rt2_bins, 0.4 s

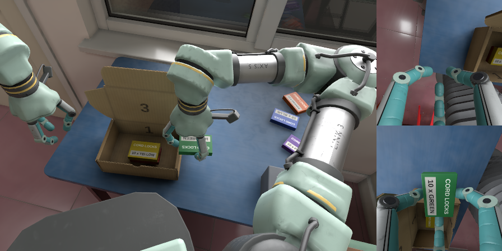R 353 -231 118, 0 -1 -100, -66 75 0, 58, tips 0 -37 146, 33 19 146, -30 18 146. L 473 89 135, 0 1 -100, 23 -97 -1, 29, tips 0 23 147, 19 -11 147, -20 -11 146. Base. Camera 65 -124 620, 55 -19 -81, -29 -96 2

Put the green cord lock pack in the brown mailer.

0 161 199 118 127 128 116 179 128 128 128 128 128 128 128 128 128 128 128 128 128 128 128 203 128 128 128 128 128 128 128 128 128 128 128 128
